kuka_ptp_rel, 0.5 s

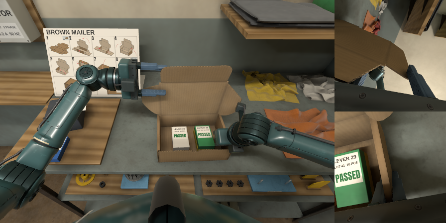R joints 45 53 -68 122 37 -78 64, 434 -200 25, 43 1 -90, 4 -100 0, 9. L joints 38 22 -27 88 110 -66 37, 510 15 234, 4 -100 -7, 15 -6 99, 70. Torso joints 404. Base. Head 0 46. Camera 108 1 513, 70 0 -71, 0 -100 0

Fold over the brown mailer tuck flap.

R: PTP_REL {A1 0.04, A2 -0.06, A3 0.01, A4 -0.12, A5 0.07, A6 0.00, A7 -0.07}
R: GRIP(6.8)
L: PTP_REL {A1 -5.57, A2 -1.20, A3 2.16, A4 1.58, A5 -2.38, A6 -0.92, A7 -25.06}
L: GRIP(70.4)
